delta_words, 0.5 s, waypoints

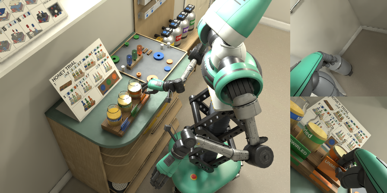R 6 1204 1105, -39 89 24, -84 -45 29, 0, tips 19 56 117, 21 68 127, 3 67 125, -9 33 67, -19 34 62. L 71 1113 550, 1 100 -1, 79 0 61, 96, tips 15 12 123, 21 -106 124, 4 -106 125, -12 -107 122, -28 -104 102. Base. Camera 2083, 0 74 67, 100 1 0

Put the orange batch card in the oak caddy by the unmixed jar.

R left 4 down 10 away 2 tipaway 0 open 1t500504498i500496499m500498499r499500500l501500500 L left 1 down 1 B500500500
